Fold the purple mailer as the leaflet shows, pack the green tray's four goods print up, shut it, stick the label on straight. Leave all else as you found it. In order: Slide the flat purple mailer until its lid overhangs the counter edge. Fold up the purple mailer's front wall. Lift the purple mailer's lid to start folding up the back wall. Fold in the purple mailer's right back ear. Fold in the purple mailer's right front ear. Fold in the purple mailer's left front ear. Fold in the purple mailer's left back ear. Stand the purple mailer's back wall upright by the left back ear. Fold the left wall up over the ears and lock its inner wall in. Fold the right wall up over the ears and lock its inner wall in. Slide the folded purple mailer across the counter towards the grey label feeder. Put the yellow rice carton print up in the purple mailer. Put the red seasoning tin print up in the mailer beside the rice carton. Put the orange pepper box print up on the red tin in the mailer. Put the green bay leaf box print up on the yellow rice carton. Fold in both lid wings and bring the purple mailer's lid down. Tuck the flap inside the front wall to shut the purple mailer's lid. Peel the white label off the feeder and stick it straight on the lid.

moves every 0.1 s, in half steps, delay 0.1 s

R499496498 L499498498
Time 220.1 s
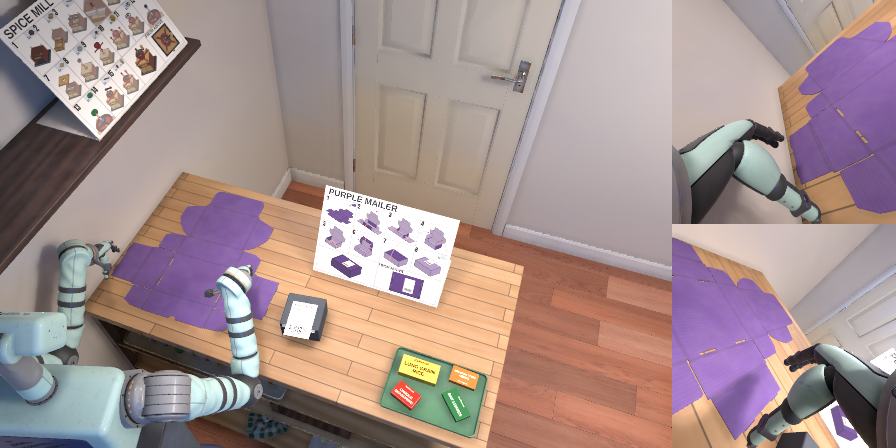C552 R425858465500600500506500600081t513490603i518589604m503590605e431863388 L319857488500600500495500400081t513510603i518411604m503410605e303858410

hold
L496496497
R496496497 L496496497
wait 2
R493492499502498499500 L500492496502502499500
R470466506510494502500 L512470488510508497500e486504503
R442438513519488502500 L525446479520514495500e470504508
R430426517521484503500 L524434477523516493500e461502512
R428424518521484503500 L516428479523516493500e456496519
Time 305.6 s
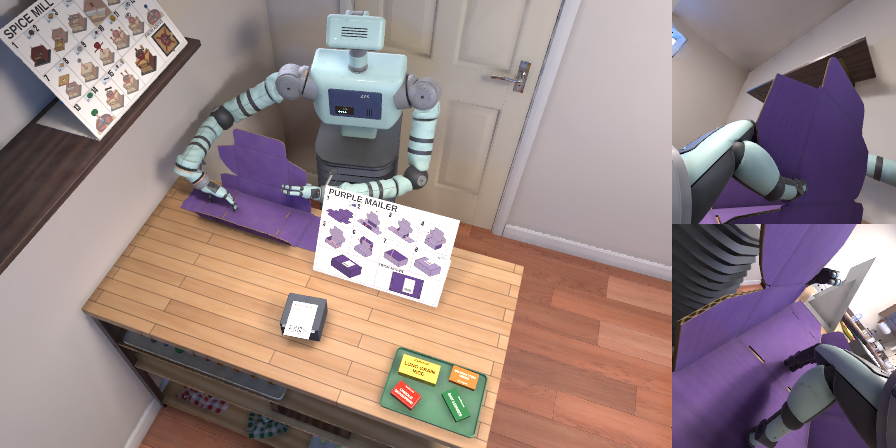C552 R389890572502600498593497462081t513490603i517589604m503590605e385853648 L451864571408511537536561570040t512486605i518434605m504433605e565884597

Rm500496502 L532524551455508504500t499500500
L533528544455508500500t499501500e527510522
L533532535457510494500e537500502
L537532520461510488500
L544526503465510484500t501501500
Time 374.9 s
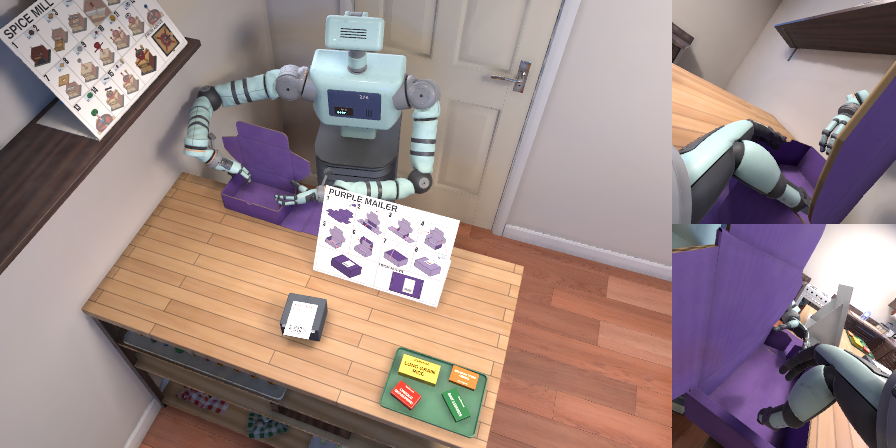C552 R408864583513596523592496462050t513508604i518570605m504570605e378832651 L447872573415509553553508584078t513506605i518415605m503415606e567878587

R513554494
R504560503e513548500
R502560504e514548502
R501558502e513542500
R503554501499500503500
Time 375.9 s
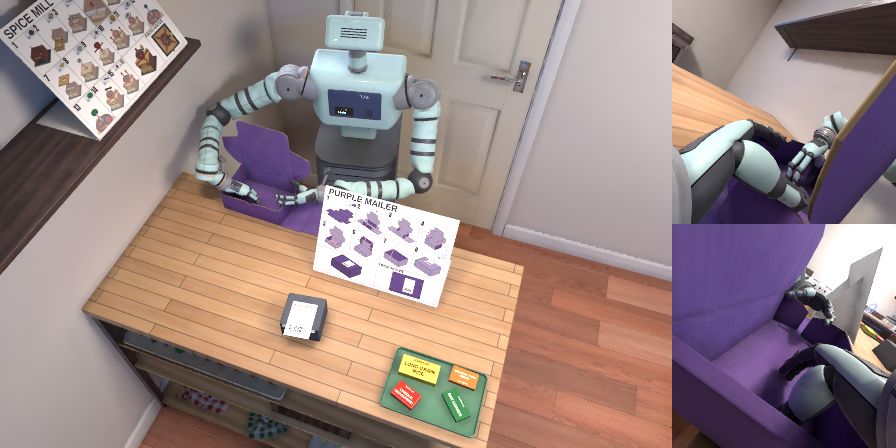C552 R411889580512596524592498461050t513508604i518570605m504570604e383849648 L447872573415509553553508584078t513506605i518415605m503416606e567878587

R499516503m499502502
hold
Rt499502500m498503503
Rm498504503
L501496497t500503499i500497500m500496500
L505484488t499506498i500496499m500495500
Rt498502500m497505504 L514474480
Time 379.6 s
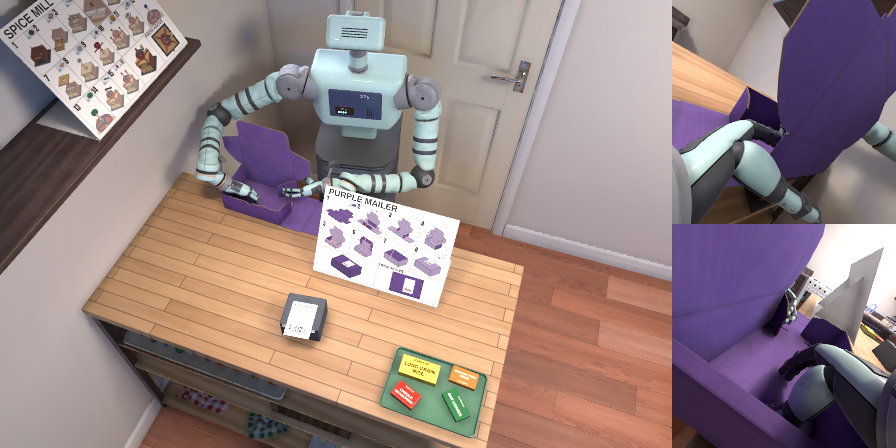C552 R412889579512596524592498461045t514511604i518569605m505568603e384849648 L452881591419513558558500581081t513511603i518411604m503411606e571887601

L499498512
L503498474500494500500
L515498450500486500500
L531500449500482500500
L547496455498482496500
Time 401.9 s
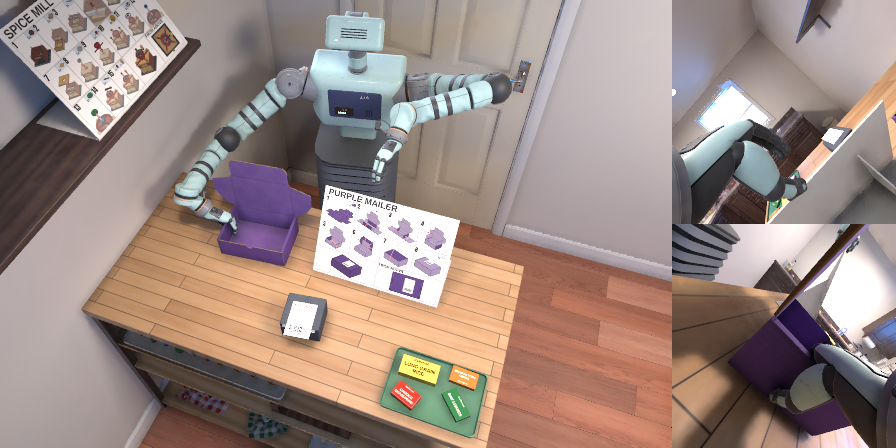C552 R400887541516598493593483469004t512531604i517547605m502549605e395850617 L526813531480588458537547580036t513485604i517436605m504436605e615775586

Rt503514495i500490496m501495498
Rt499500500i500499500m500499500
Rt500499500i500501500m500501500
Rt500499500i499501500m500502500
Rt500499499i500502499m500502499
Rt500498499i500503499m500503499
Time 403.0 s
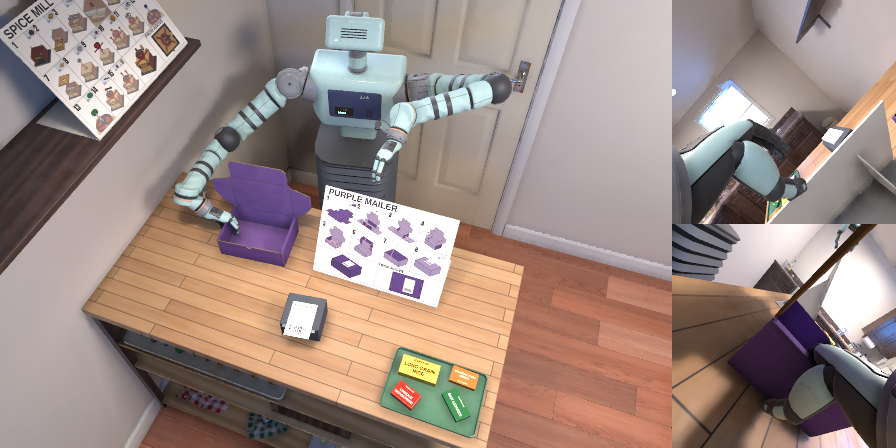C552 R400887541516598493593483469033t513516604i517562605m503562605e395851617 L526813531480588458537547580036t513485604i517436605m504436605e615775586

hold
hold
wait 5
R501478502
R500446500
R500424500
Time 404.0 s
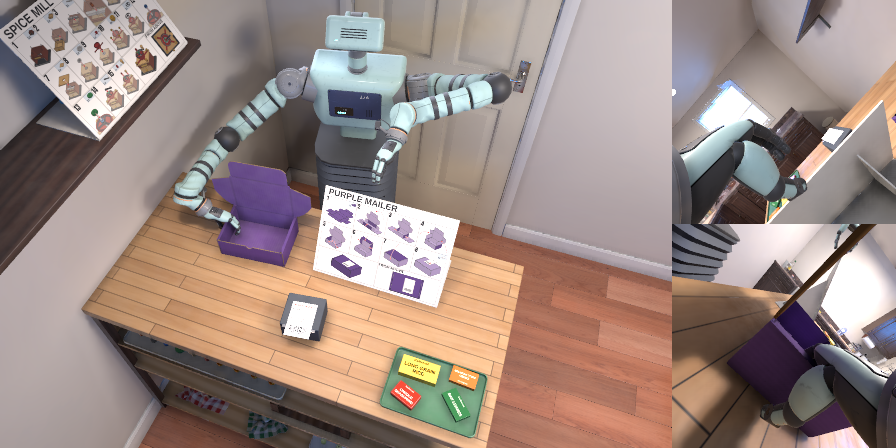C552 R400887541516598493593483469041t512512604i517566605m504565605e394850617 L526813531480588458537547580036t513485604i517436605m504436605e615775586

R500416500 L502498504
R496412502501508502500
R491406504503518501500
R487402509506528499500
R483398511509536500500
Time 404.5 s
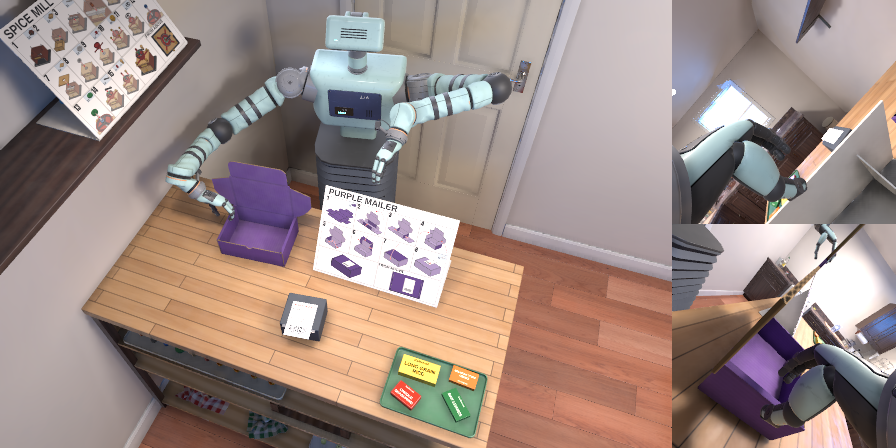C552 R398863541514599493591484462041t512512604i517566605m504565605e389839618 L526813531480588458537547580036t513485604i517436605m504436605e615775586

R484396512508540503500
R488396512505544502500
R503398516503548501500
R521402521500552500500
R536408523496554500500e483456546
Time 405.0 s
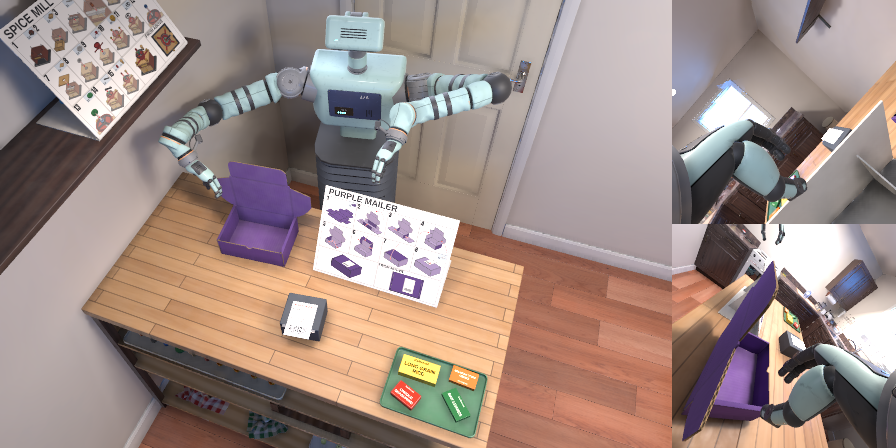C552 R395835544510599494569488428041t512512604i517566605m504565605e382824627 L525813531480588458537547580036t513485604i517436605m504436605e615775586

R545414524494556501500e487456546
R551418526493556499500
R551418526491554500500
R538438519493542499500
R518468509496520497500
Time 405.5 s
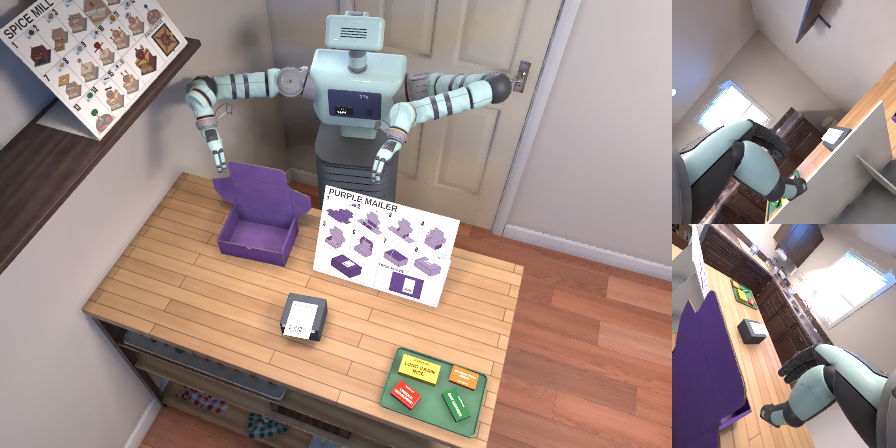C552 R407811550503599484523484404041t512512604i517566605m504565605e379809639 L525813531480588458537547580036t513485604i517436605m504436605e615775586

hold
hold
R501498502500500500500
hold
hold
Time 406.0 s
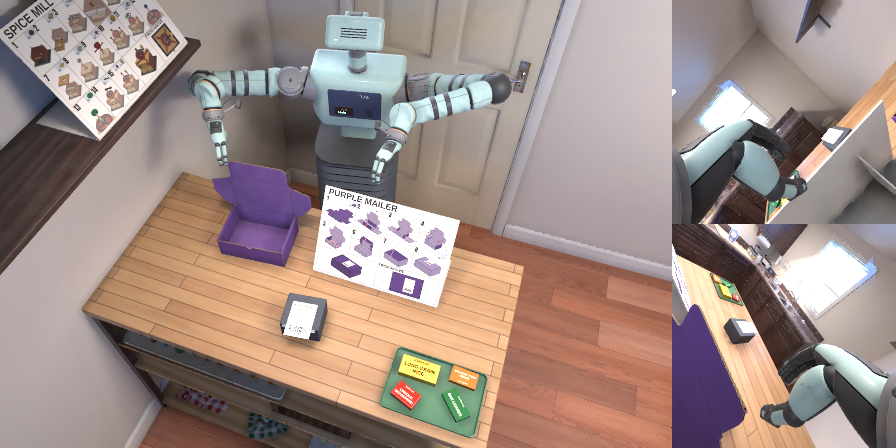C552 R408808551503598482514482403041t512512604i517566605m504565605e379806640 L525813531480589458537546581036t513485604i517436605m504436605e615775586

B500501500
R501498502 B499504498
B499509496
B499514494
B498519493
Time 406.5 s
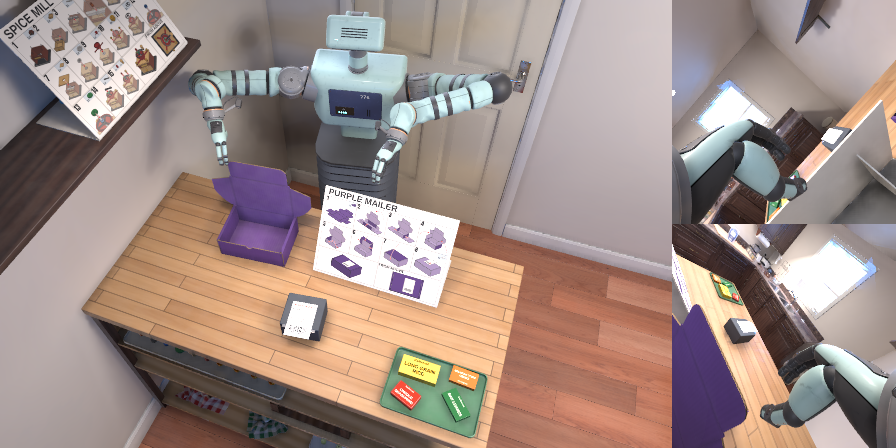C552 R409808551503598482513482402041t512512604i517566605m504565605e381806640 L526813531480589458537546580036t513485604i517436605m504436605e617775585

B497524491
B496529489
B496533487
B496537485
B496541483
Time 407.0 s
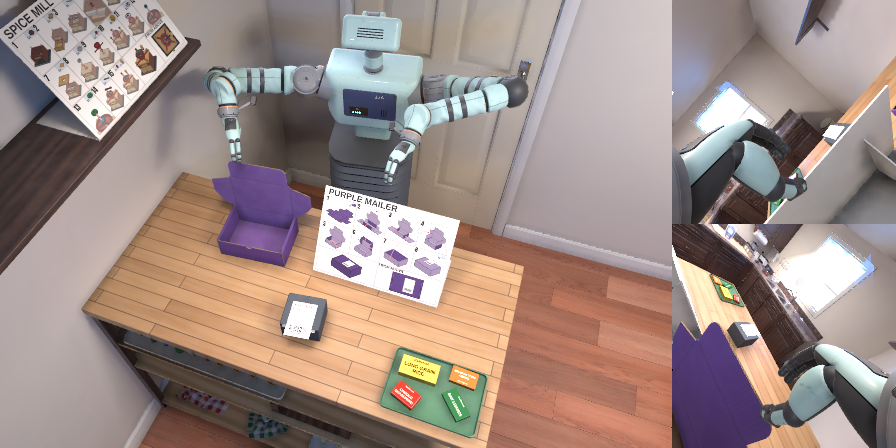C552 R419808554502598482510482402041t512512604i517566605m504565605e395806645 L535813530479589459540547579036t513485604i517436605m504436605e629775581

B495545482
B495549481
B495552479
B494555478
B494558477
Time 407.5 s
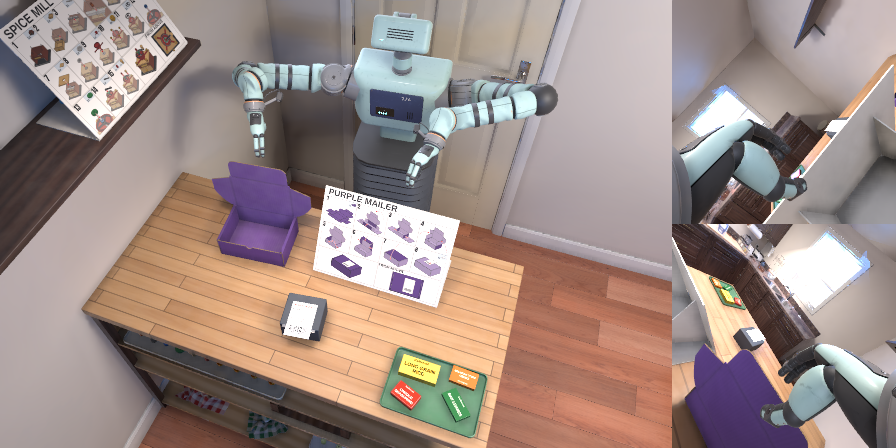C552 R439808559500598482502482402041t512512604i517566605m504565605e420806651 L553813526476588460546547576036t513485604i517436605m504436605e649775570

B494562475
B494564474
B493566474
B493568473
B493569472
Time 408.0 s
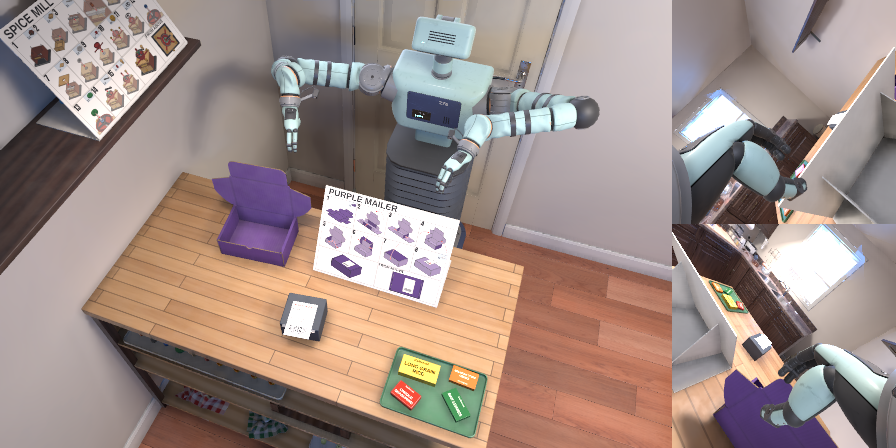C552 R462808564499598482494482402041t512512604i517566605m504565605e455806657 L572813520472588462552547571036t513485604i517436605m504436605e674775554

B493570472
B493572472
B493573471
B493573471
B493572471
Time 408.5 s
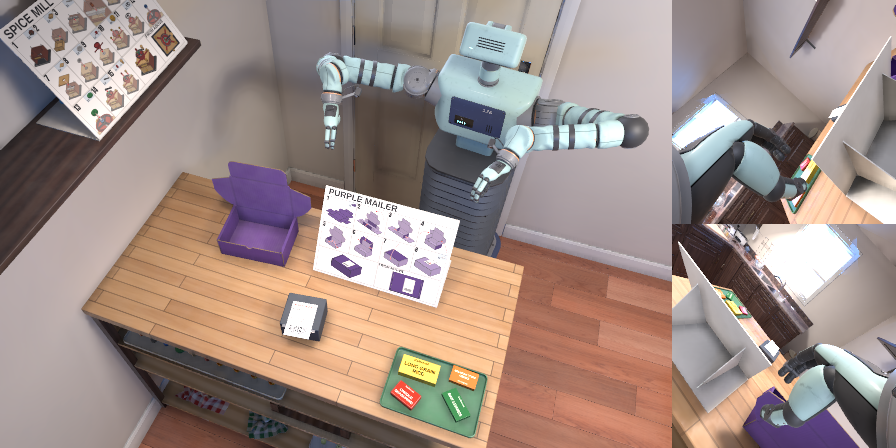C552 R494808566497598482482482403041t512512604i517566605m504565605e495806659 L599813510468588466561547564036t513485604i517436605m504436605e702775533

B493572472
B493571472
B494570472
B494569472
B493567473
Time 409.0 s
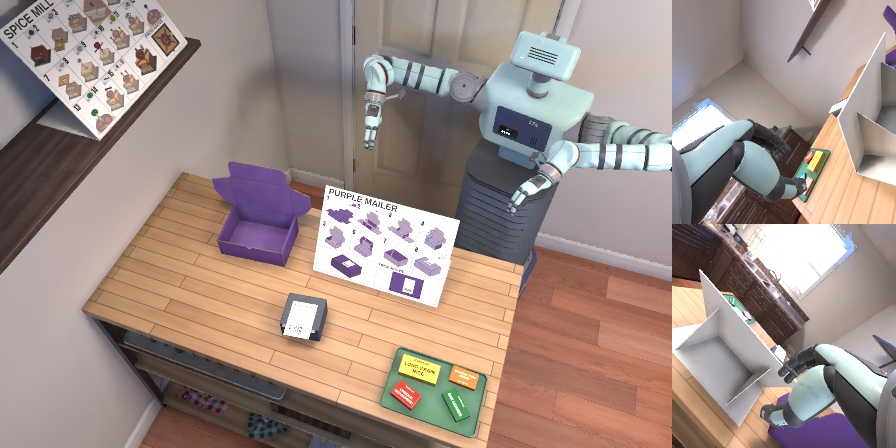C552 R522808565495598483472482406041t512512604i517566605m504565605e536806657 L620813498465588470567547558036t513485604i517436605m504436605e727775508

B493565474
B494563475
B494561476
B494558477
B495554478
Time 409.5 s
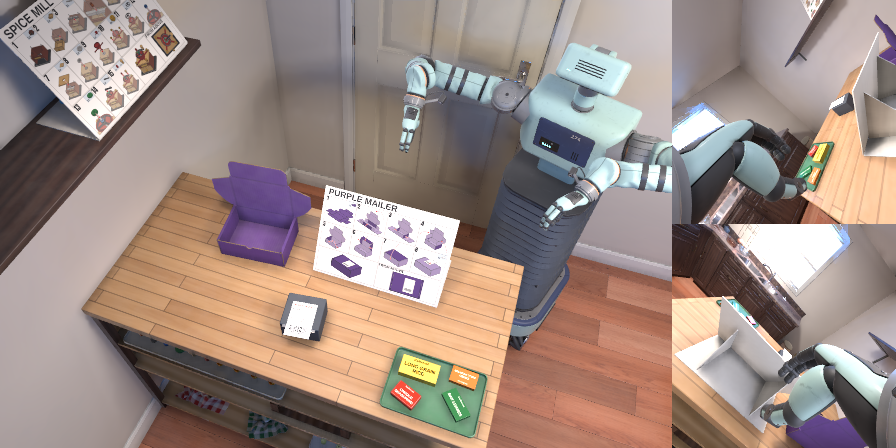C552 R552808560493598484462482409041t512512604i517566605m504565605e572806651 L642813483461588474573547550036t513485604i517436605m504436605e747775484

B495551479
B495548481
B495544483
B495540484
B496536486
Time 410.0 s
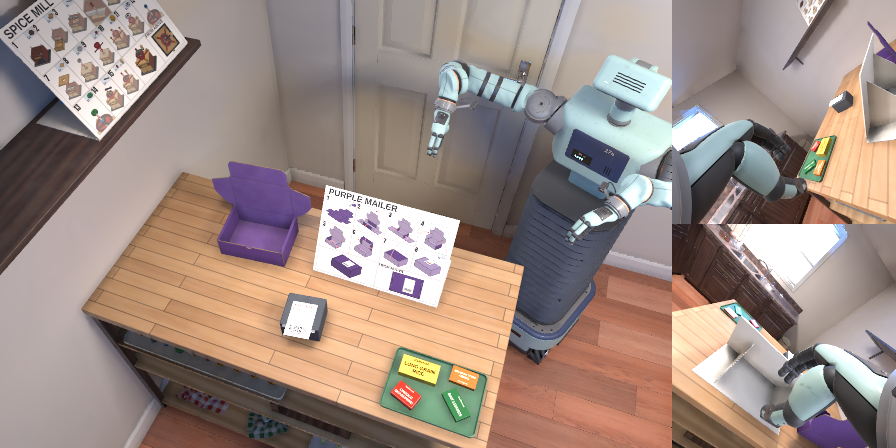C552 R572808554492598484455482412041t512512604i517566605m504565605e599806644 L656813471460588477577547544036t513485604i517436605m504436605e761775464

B497532488
B497527489
B497522491
B498517493
B499513495
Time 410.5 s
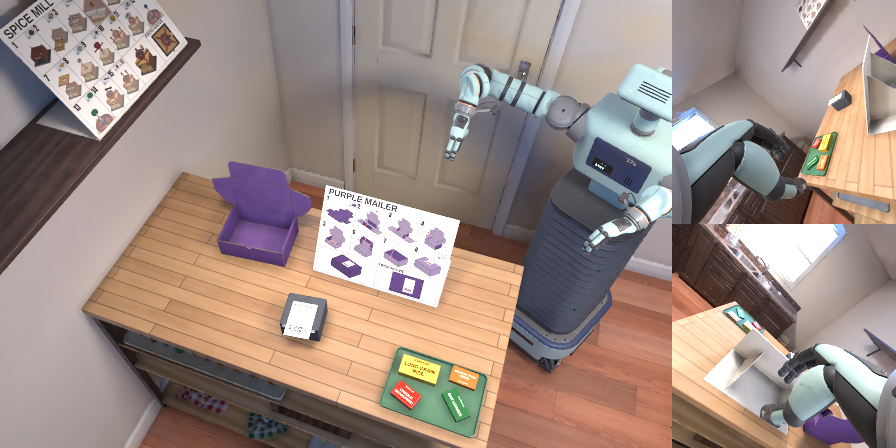C552 R584808551491598485451482414041t512512604i517566605m504565605e616806639 L664813463458588479578547541036t513485604i517436605m504436605e769775451

B499508496
hold
B500502499
B501505497
B502509494
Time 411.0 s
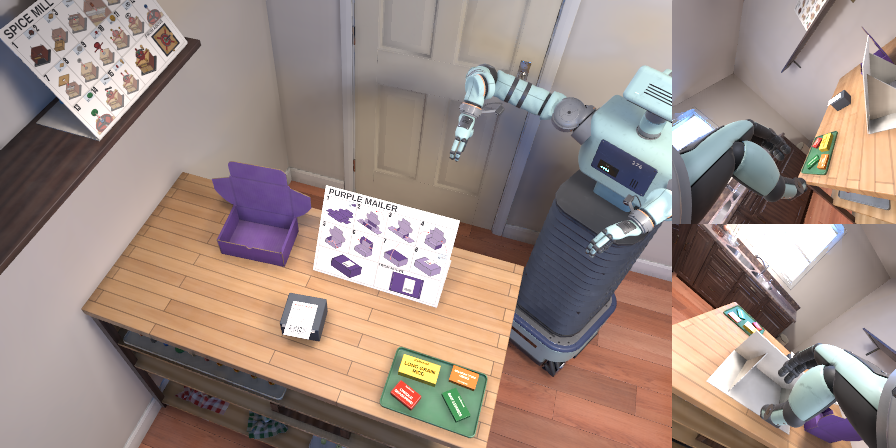C552 R587808550491598485450482415041t512512604i517566605m504565605e620806638 L666813461458588479579547540036t513485604i517436605m504436605e770775448

B502513491
L507498492501500502500 B503517488
B504520485
B504523483
B505527480
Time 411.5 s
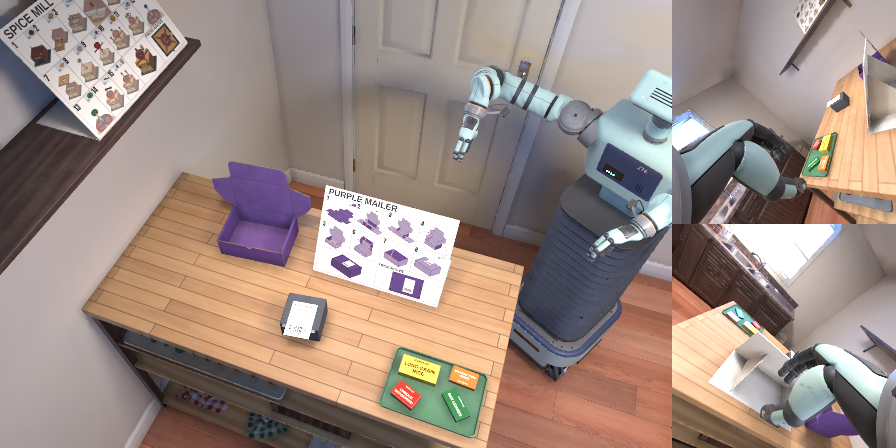C552 R591808549490598485447482417041t512512604i517566605m504565605e626806635 L666813457457588481580547537036t513485604i517436605m504436605e770775440

B506531477
B507534475
B507538473
B508541471
B509544468
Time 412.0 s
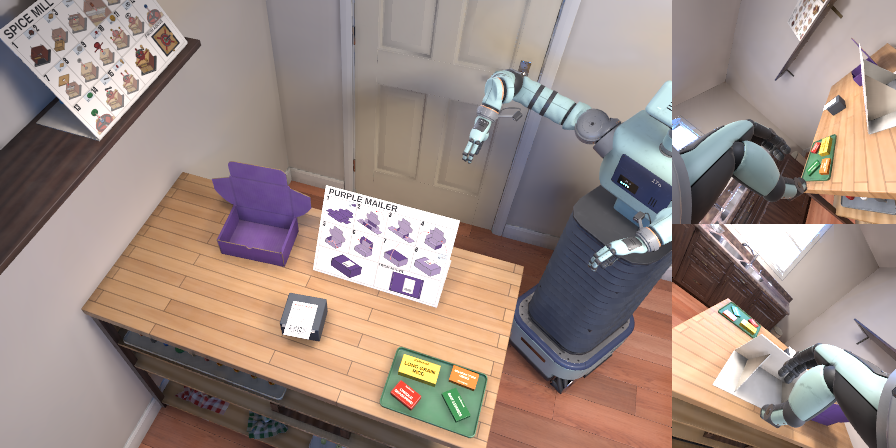C552 R597808547489598486440482422041t512512604i517566605m504565605e642806629 L665813450456588484583547530036t513485604i517436605m504436605e767775421

B509546466
B509549464
B510552462
B512555460
B512558459
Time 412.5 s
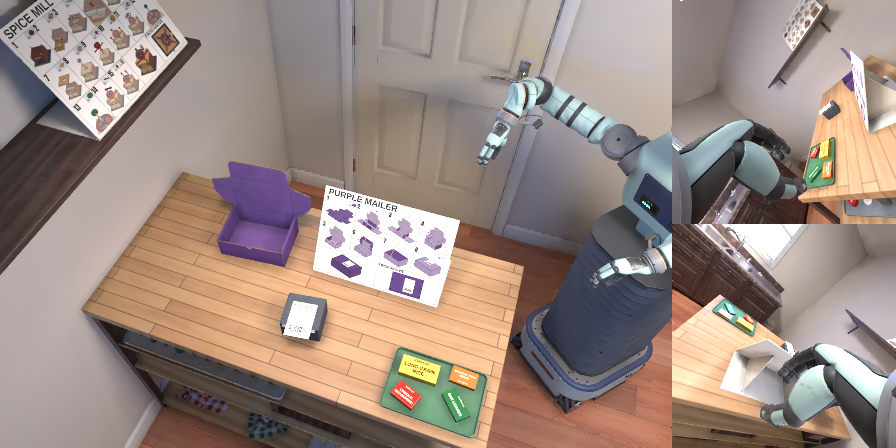C552 R610808542487598488429482431041t512512604i517566605m504565605e665806617 L662812435454588491587547518036t513485604i517436605m504436605e760775395

B512560457
B513561455
L504498500 B514563454
B514565453
B514567451
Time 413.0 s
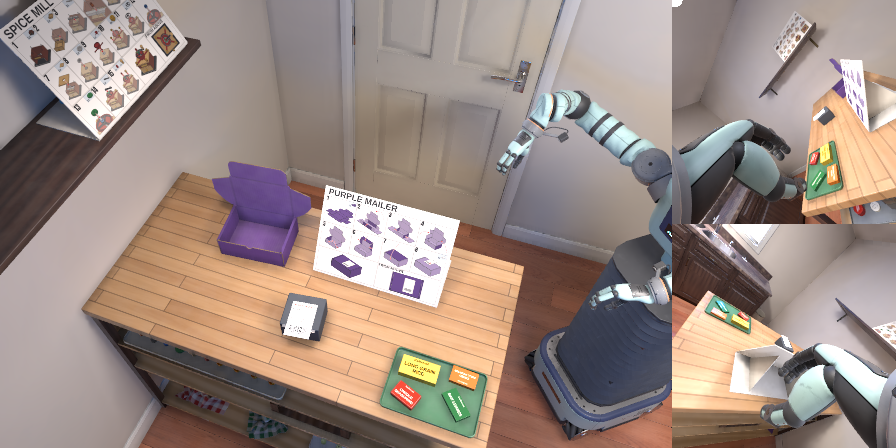C552 R623808532485598490419482444041t512512604i517566605m504565605e690806598 L657813419453588499588547503036t513485604i517436605m504436605e746775362

B514568450
B515569449
B515570449
B515571449
B516572448
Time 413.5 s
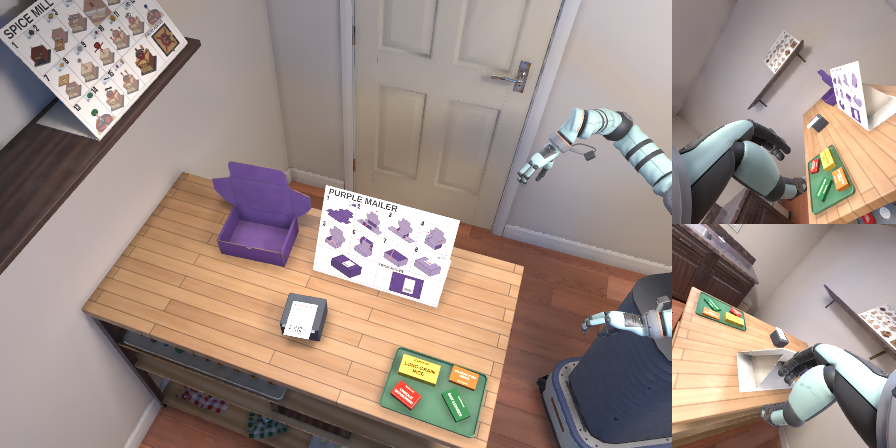C552 R635808521484598493410482460041t512512604i517566605m504565605e714806571 L649813403454588507587547487036t513485604i517436605m504436605e723775329

B516572447
B516572447
B515572448
B515572448
B516572448
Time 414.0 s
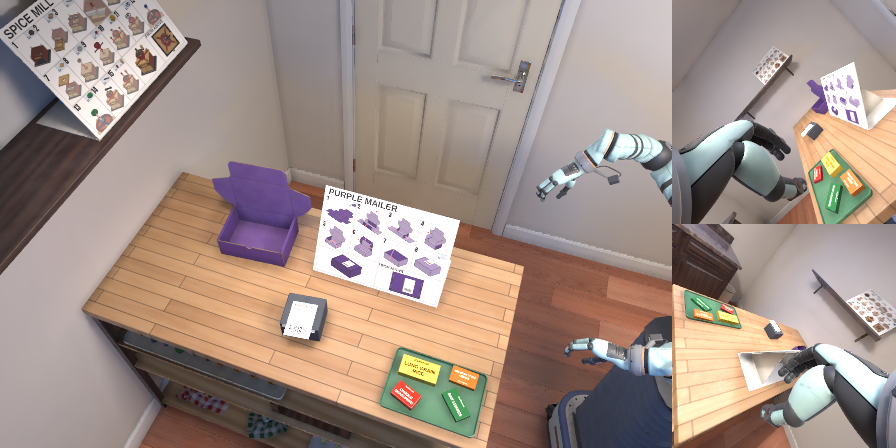C552 R647808503482598497404482481041t512512604i517566605m504565605e734806538 L633813386456588517582547468036t513485604i517436605m504436605e693775299

B516571448
B515570448
B515569449
B515568451
B514567452
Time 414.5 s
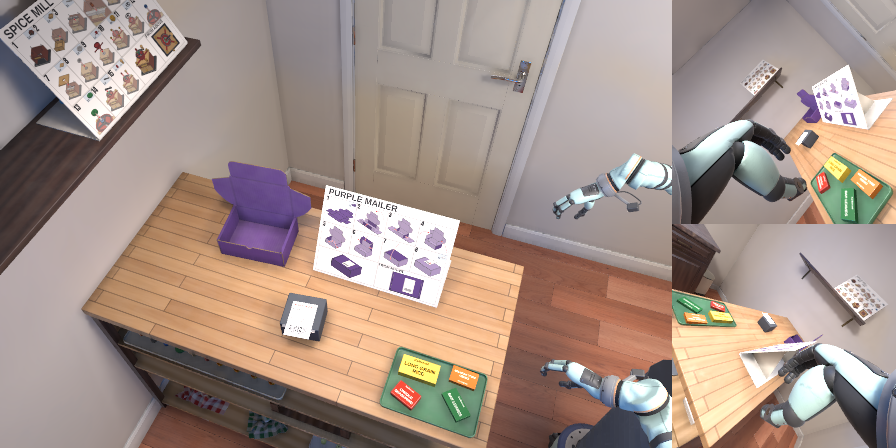C552 R653808488482598500402482499041t512512604i517566605m504565605e746806502 L619813374460588525575547454036t513485604i517436605m504436605e658775277

B513565452
B513563453
B513561455
B513560457
B512558459
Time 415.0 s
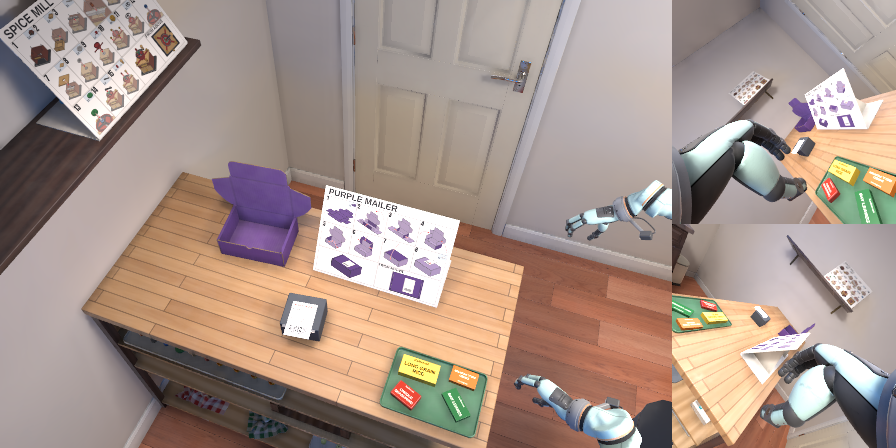C552 R657808471482598503403482517041t512512604i517566605m504565605e751806469 L602813366466588532565547440036t513485604i517436605m504436605e623775263

B511555460
B511552462
B510550464
B509547466
B509544468
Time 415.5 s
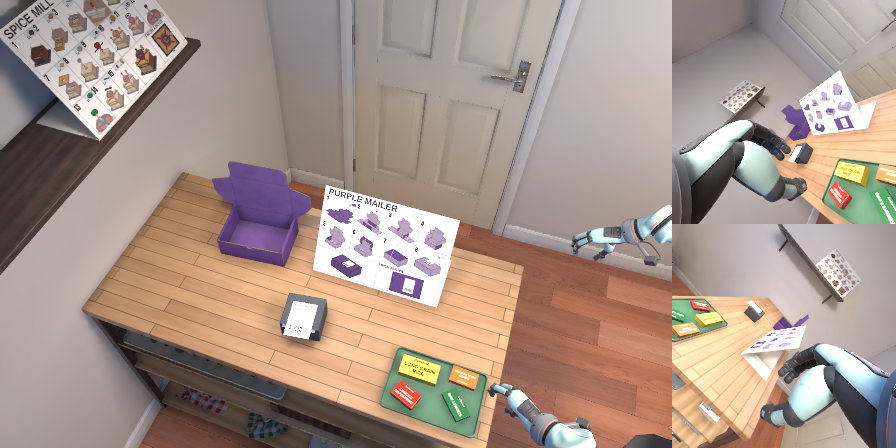C552 R657808456483598506407482532041t512512604i517566605m504565605e750806440 L586813361471588537555547431036t513485604i517436605m504436605e592775256

B508541470
B507537472
B507534475
B506531478
B505528480
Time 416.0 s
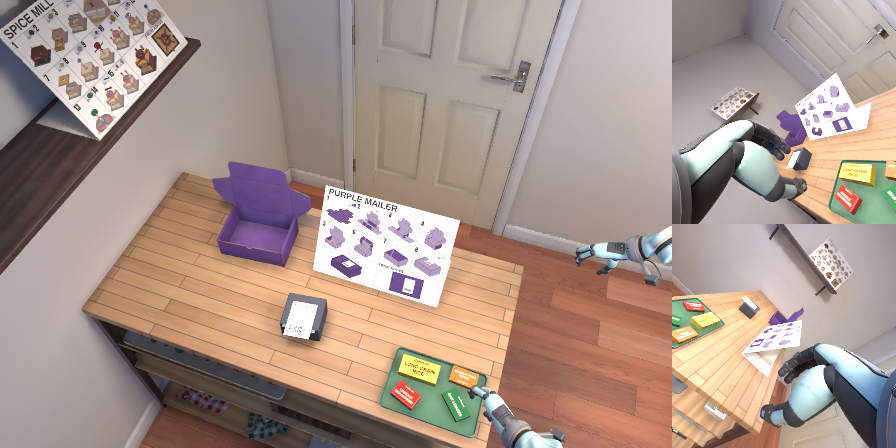C552 R656808444484598508412482543041t512512604i517566605m504565605e746806419 L574813359476588540546547424036t513485604i517436605m504436605e569775254

B504524482
B504521485
B503517488
B502513491
B502509493
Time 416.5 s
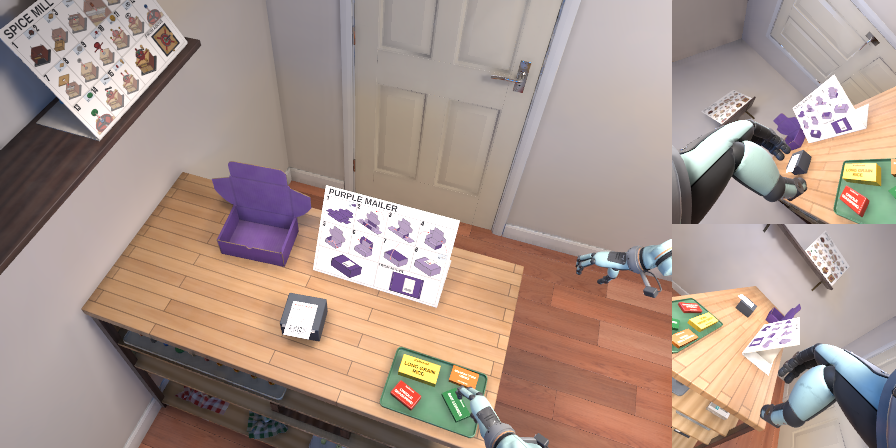C552 R655808438485598509415482549041t512512604i517566605m504565605e743806407 L567813359479588542541547422036t513485604i517436605m504436605e555775254

L504496500 B501506496
hold
B502504498
B505510495
B507518491
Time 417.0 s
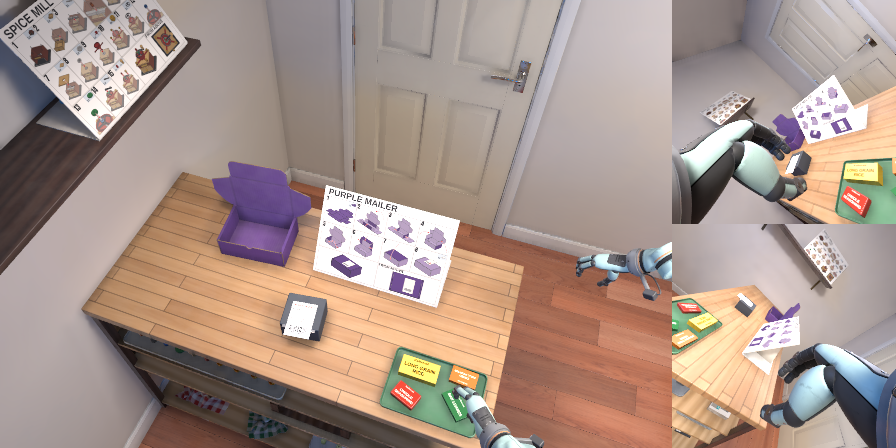C552 R655808437485598509416482550041t512512604i517566605m504565605e742806404 L566813359479588542539547421036t513485604i517436605m504436605e552775254

B509525489
B512531486
B515537483
B517543480
B519548478
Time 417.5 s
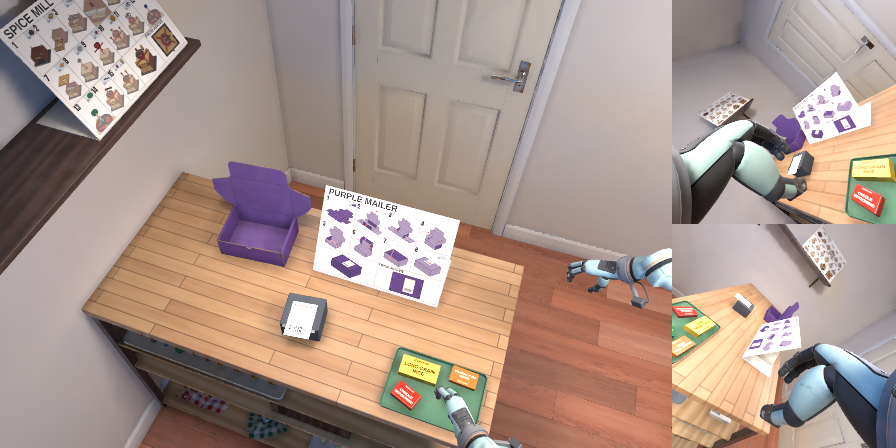C552 R648808433485598510418482554041t512512604i517566605m504565605e732806396 L556813358481588543536547419036t513485604i517436605m504436605e535776255

B521552476
B522556474
B524559472
B525561471
B526563471
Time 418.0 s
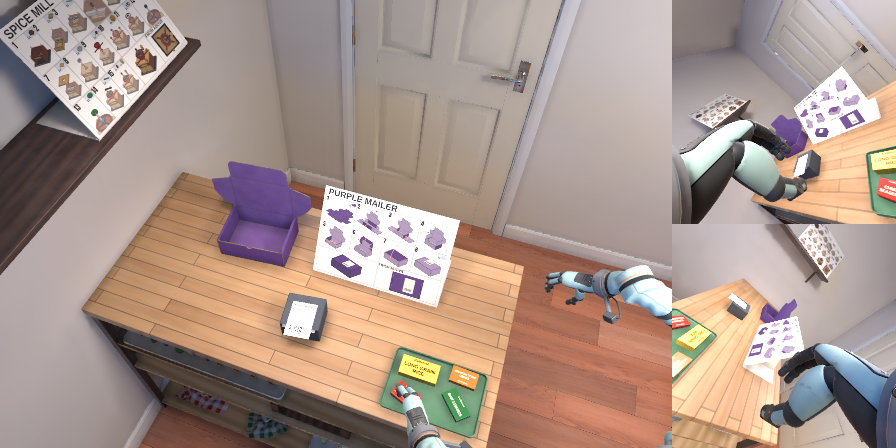C552 R630808424486598511424482562041t512512604i517566605m504565605e712806379 L531813360486588545528547416036t513485604i517436605m504436605e502775258

B526564471
B526565470
B526564470
B526563471
B525561472
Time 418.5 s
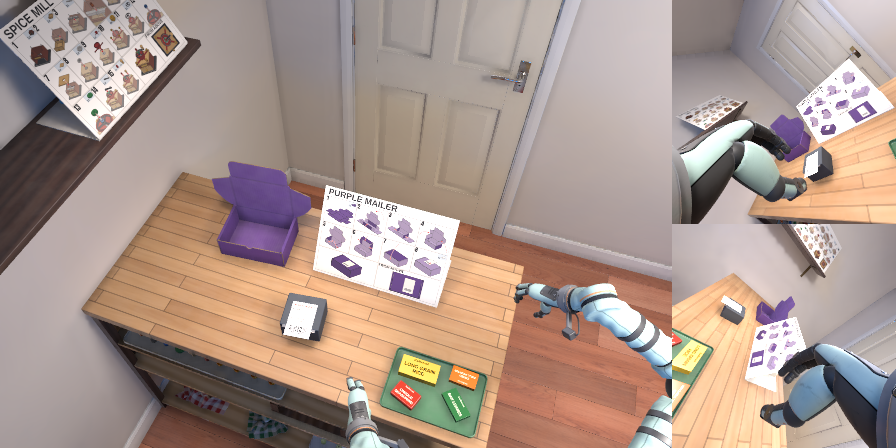C552 R611808417488598513431482570041t512512604i517566605m504565605e685806362 L505813363491588546519547414036t513485604i517436605m504436605e463775267

B523558473
B522554475
B520550477
B518545479
B516539481
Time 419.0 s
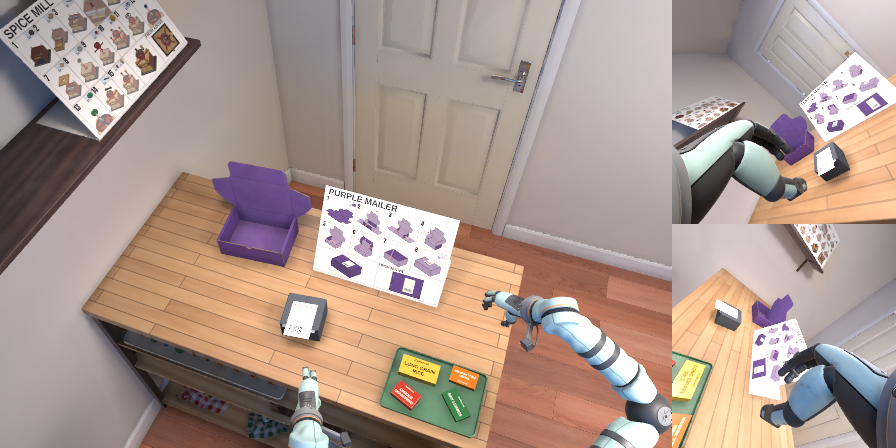C552 R591808412489598514438482577041t512512604i517566605m504565605e660806350 L480813369496588547510547412036t513485604i517436605m504436605e429775277

B514534484
B511528487
B508521490
B505515493
B503508497
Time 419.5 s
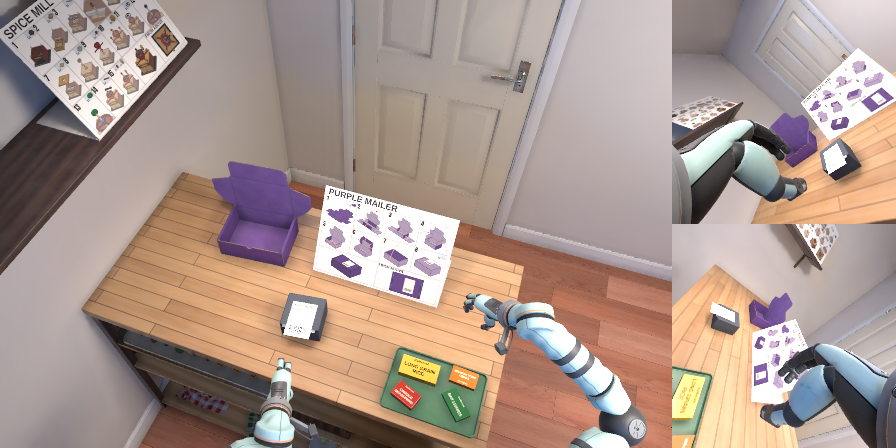C552 R578808410490598515443482581041t512512604i517566605m504565605e646806344 L465813375499588547504547412036t513485604i517436605m504436605e411775285

hold
hold
hold
hold
hold
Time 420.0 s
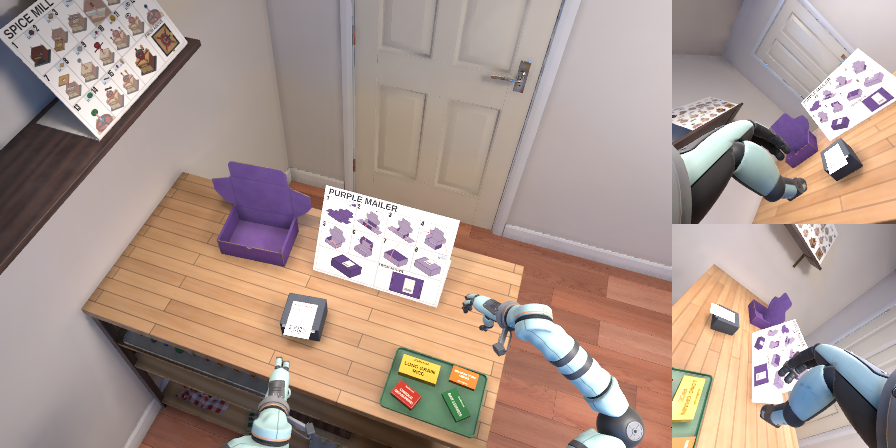C552 R578808410490598515444482581041t512512604i517566605m504565605e644806344 L465813375499588547503547412036t513485604i517436605m504436605e408775286

hold
B500502499
B502506495
B504512490
B506519486
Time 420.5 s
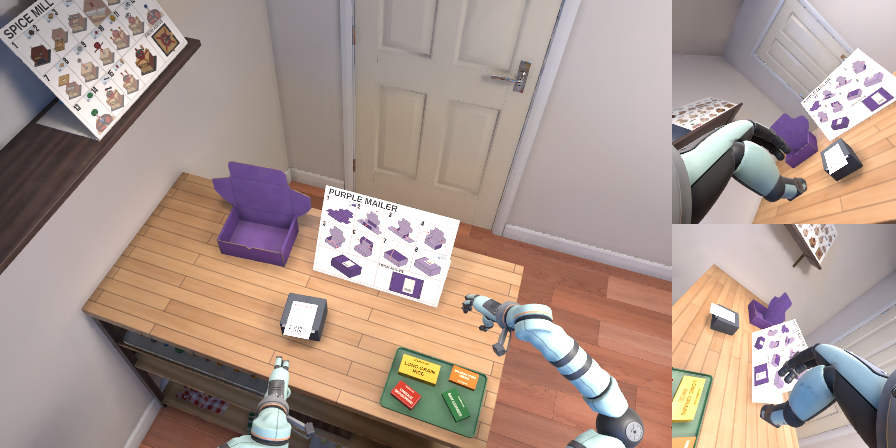C552 R578808410490598515445482581041t512512604i517566605m504565605e643806343 L464813376499588547503547412036t513485604i517436605m504436605e407775287

B509527481
B511533476
B513538471
B515543468
B516548464
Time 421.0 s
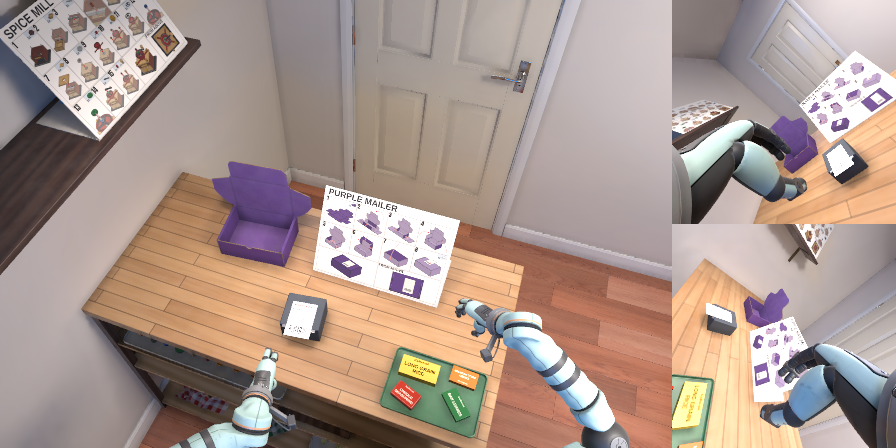C552 R572808406491598516451482585041t512512604i517566605m504565605e632806335 L456813382503588547496547412036t513485604i517436605m504436605e393776297

B518552460
B520556458
B521560456
B522562454
B523564452
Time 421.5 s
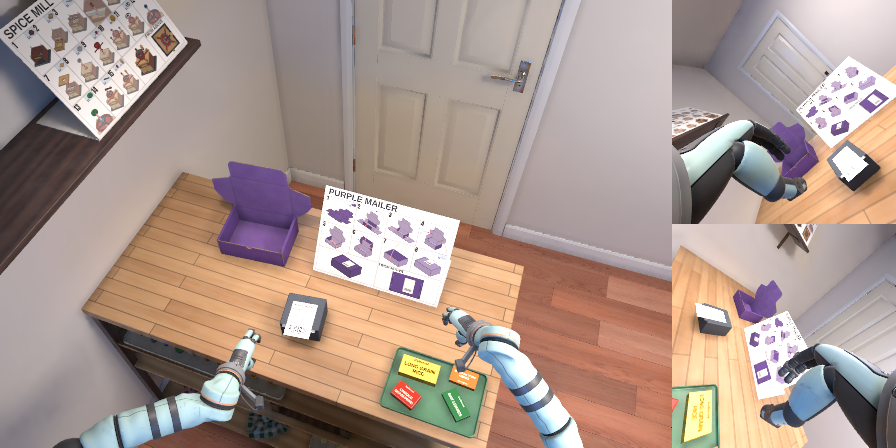C552 R562808401494598517465482592041t512512604i517566605m504565605e609806321 L443813395510588546482547414036t513485604i517436605m504436605e367775322

B523565450
B524566450
B524566450
B523566451
B522564452
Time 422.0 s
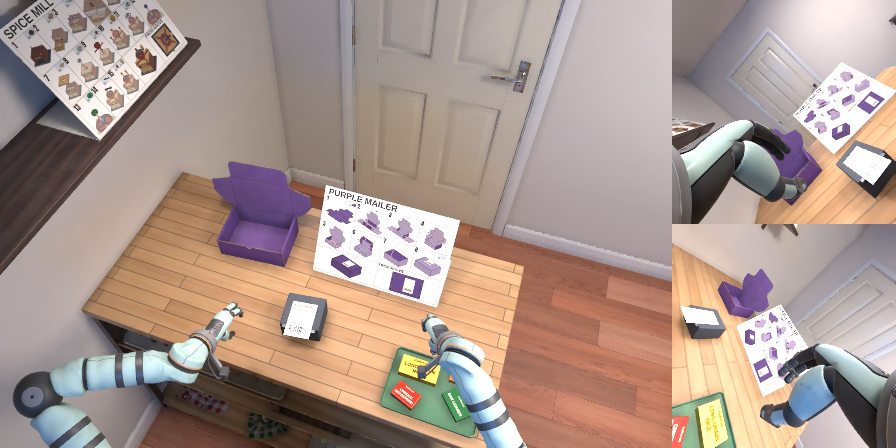C552 R548808396497598518484482597041t512512604i517566605m504565605e579806308 L430813413519588543465547419036t513485604i517436605m504436605e342775356

B522561453
B521559456
B520556458
B518552461
B517548464
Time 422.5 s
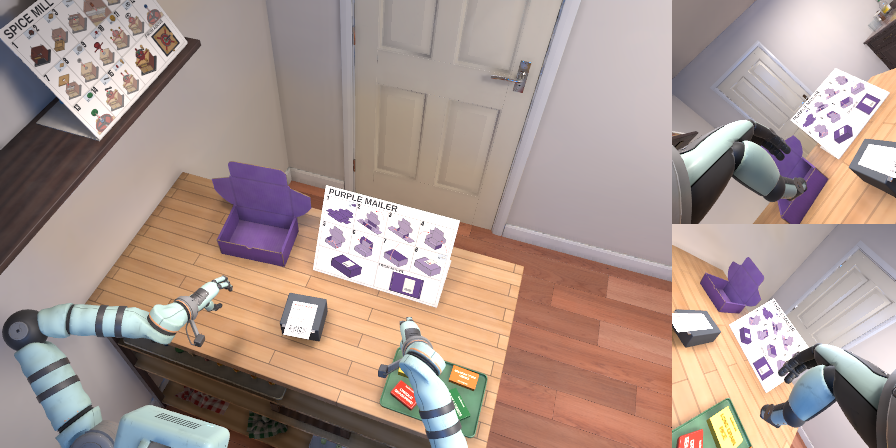C552 R534808395501598518501482598041t512512604i517566605m504565605e550806302 L421813432526588539452547426036t513485604i517436605m504436605e325775391

B515542468
B512537472
B510532477
B509526481
B506519485
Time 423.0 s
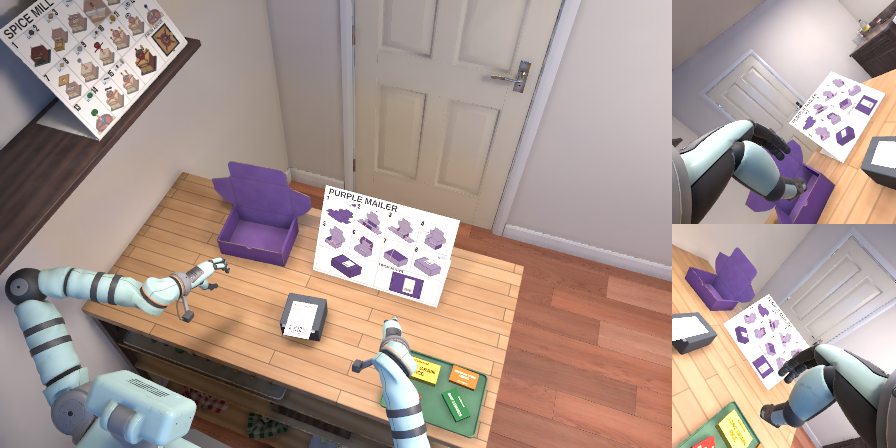C552 R525808395503598517513482598041t512512604i517566605m504565605e530806301 L417813446531588535443547432036t513485604i517436605m504436605e317775417

B504512490
B502506496
hold
hold
hold
